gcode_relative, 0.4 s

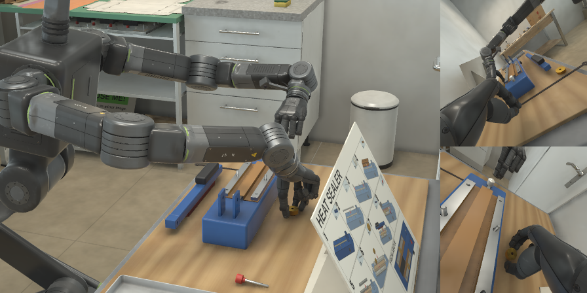R 655 -138 28, 0 0 -100, 49 87 0, 33, tips 15 23 124, 24 71 125, 6 71 125, -10 40 66, -22 39 59. L 603 119 69, -6 -37 -93, 15 91 -38, 0, tips 13 -42 124, 24 -47 125, 6 -53 125, -10 -42 60, -22 -41 54. Base. Camera 735 -1506 753, -16 91 -39, 98 17 -1

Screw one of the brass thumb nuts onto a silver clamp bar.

T1 G91 G1 X0.0 Y0.2 Z-1.5 A0.0 B0.0 C0.0 S10.6
T1 M100 (thumb) 0.1 2.8 0.0
T1 M100 (index) 0.0 -4.7 0.0
T1 M100 (middle) 0.0 -5.9 0.0
